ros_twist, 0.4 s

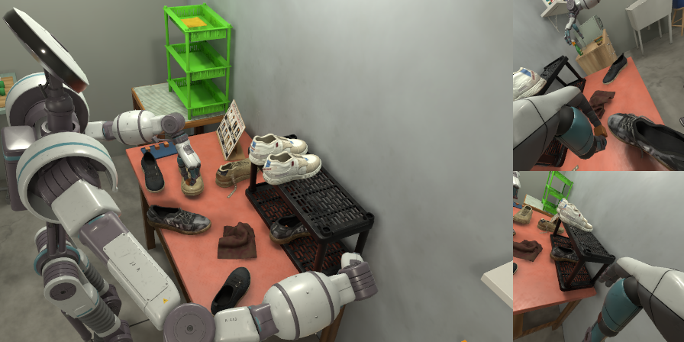R 698 -564 304, 12 12 -98, 70 69 17, 119, tips 21 -12 152, 30 128 154, 6 128 155. L 484 222 202, 0 1 -100, -35 94 1, 6, tips 22 -40 153, 24 -77 154, 9 -55 79. Base. Camera -20 -1189 1399, 40 69 -61, 88 -46 7

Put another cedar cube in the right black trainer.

right_twist: {linear: {x: 0.000, y: 0.000, z: 0.000}, angular: {x: 0.00, y: 0.00, z: 0.00}}
right_gripper: {position: 0.119}
right_thumb: {thumb_x: 0.000, thumb_y: 0.000, thumb_z: 0.000}
right_index: {index_x: 0.000, index_y: 0.000, index_z: 0.000}
right_middle: {middle_x: 0.000, middle_y: 0.000, middle_z: 0.000}
left_twist: {linear: {x: -0.023, y: -0.243, z: 0.007}, angular: {x: 0.01, y: 0.00, z: -0.64}}
left_gripper: {position: 0.000}
left_thumb: {thumb_x: 0.000, thumb_y: 0.000, thumb_z: 0.000}
left_index: {index_x: 0.000, index_y: 0.000, index_z: 0.000}
left_middle: {middle_x: 0.000, middle_y: 0.000, middle_z: 0.000}
cmd_vel: {linear: {x: 0.000, y: 0.000}, angular: {z: 0.000}}
